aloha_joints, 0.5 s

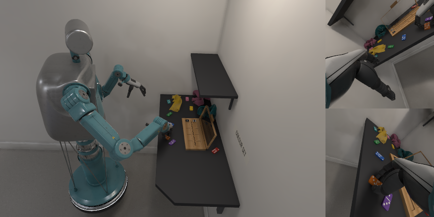R joints 44 37 -53 90 53 -52 -4, 524 -156 15, 0 0 -100, 72 69 0, 22, tips 15 28 124, 21 65 126, 4 65 125. L joints 11 2 -20 144 -9 -111 14, 379 157 148, 0 0 -100, -100 0 0, 96, tips 15 12 123, 21 -106 124, 4 -106 125. Torso joints 308. Base. Camera 252 -1039 961, 21 76 -61, 97 -24 3
[0.192, 0.042, -0.342, 2.510, -0.162, -1.943, 0.252, 1.00, 0.015, 0.012, 0.123, 0.021, -0.106, 0.124, 0.004, -0.106, 0.125, 0.770, 0.640, -0.927, 1.578, 0.922, -0.906, -0.076, 0.23, 0.015, 0.028, 0.124, 0.021, 0.065, 0.126, 0.004, 0.065, 0.125, 0.308, 0.000, 0.000, 0.000]

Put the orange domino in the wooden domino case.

[0.192, 0.042, -0.342, 2.510, -0.162, -1.944, 0.252, 1.00, 0.015, 0.012, 0.123, 0.021, -0.106, 0.124, 0.004, -0.106, 0.125, 0.770, 0.640, -0.927, 1.579, 0.921, -0.907, -0.075, 0.06, 0.016, 0.037, 0.122, 0.021, 0.058, 0.124, 0.004, 0.061, 0.124, 0.308, 0.000, 0.000, 0.000]
